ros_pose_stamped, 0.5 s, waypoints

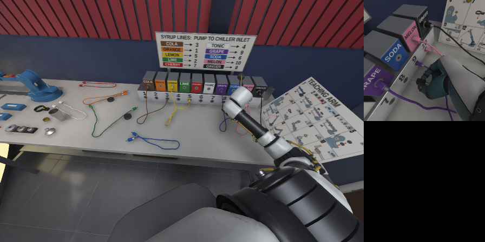R 465 -560 105, 68 0 -74, -27 -93 -25, 1, tips 16 36 124, 16 59 125, 7 45 63, -10 43 56, -22 42 51. Base. Head -25 48. Camera 77 -39 600, 58 -28 -76, -42 -91 1
pose: {position: {x: 0.4651, y: -0.5604, z: 0.1050}, orientation: {x: -0.915, y: 0.175, z: -0.357, w: 0.068}}
gripper: {position: 0.0010}
thumb: {thumb_x: 0.0159, thumb_y: 0.0361, thumb_z: 0.1236}
index: {index_x: 0.0164, index_y: 0.0594, index_z: 0.1249}
middle: {middle_x: 0.0066, middle_y: 0.0449, middle_z: 0.0630}
ring: {ring_x: -0.0105, ring_y: 0.0432, ring_z: 0.0561}
little: {little_x: -0.0220, little_y: 0.0417, little_z: 0.0508}
base: {forward: 0.0000, left: 0.0000, turn_left: 0.000}
head: {pan: -0.436, tilt: 0.838}

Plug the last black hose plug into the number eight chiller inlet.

pose: {position: {x: 0.5002, y: -0.5649, z: 0.0399}, orientation: {x: -0.852, y: 0.325, z: -0.383, w: 0.146}}
gripper: {position: 0.0000}
thumb: {thumb_x: 0.0198, thumb_y: 0.0668, thumb_z: 0.1086}
index: {index_x: 0.0217, index_y: 0.0285, index_z: 0.1088}
middle: {middle_x: 0.0066, middle_y: 0.0450, middle_z: 0.0630}
ring: {ring_x: -0.0098, ring_y: 0.0426, ring_z: 0.0559}
little: {little_x: -0.0212, little_y: 0.0408, little_z: 0.0514}
base: {forward: 0.0004, left: 0.0007, turn_left: 0.000}
